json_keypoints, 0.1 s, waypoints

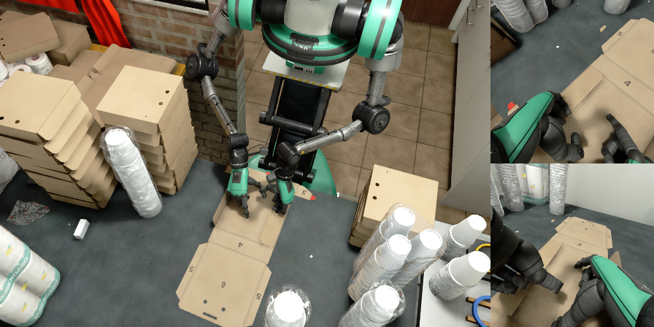R 462 -31 11, 1 43 -90, 100 -1 1, 76, tips 18 -17 121, 16 106 123, 7 44 74, -10 40 66, -22 39 59. L 456 20 20, 15 -58 -80, -36 -79 50, 23, tips 16 -20 107, 17 -72 107, 6 -43 74, -10 -40 66, -22 -39 60. Base. Camera 1053 185 1192, -51 -21 -83, -35 94 -2
{"right": {"points": [460.2, -82.4, 119.5, 413.7, -30.7, 10.5, 510.0, -31.6, 11.5], "thumb": [17.7, -16.5, 121.0], "index": [15.6, 105.7, 123.3], "middle": [6.6, 43.8, 74.0], "ring": [-9.8, 40.1, 65.8], "little": [-21.5, 39.0, 59.1]}, "left": {"points": [437.5, 89.8, 116.5, 448.0, 3.5, 31.1, 463.2, 37.1, 9.7], "thumb": [16.2, -19.8, 106.9], "index": [16.7, -71.8, 107.3], "middle": [6.1, -43.2, 74.3], "ring": [-9.8, -40.1, 66.0], "little": [-21.5, -39.1, 59.5]}, "base": [0.0, 0.0, 0.000]}

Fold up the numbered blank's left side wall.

{"right": {"points": [457.3, -81.4, 100.5, 418.0, -30.1, -8.4, 498.8, -32.3, -8.6], "thumb": [11.7, -7.6, 122.1], "index": [13.1, 91.5, 126.4], "middle": [6.6, 43.8, 74.1], "ring": [-9.8, 40.1, 65.5], "little": [-21.3, 38.9, 59.1]}, "left": {"points": [440.1, 90.7, 112.7, 449.4, 3.1, 28.2, 465.1, 38.0, 5.5], "thumb": [16.1, -19.8, 106.0], "index": [15.7, -76.7, 108.2], "middle": [6.2, -43.6, 74.6], "ring": [-10.1, -39.8, 66.3], "little": [-21.1, -39.2, 59.6]}}
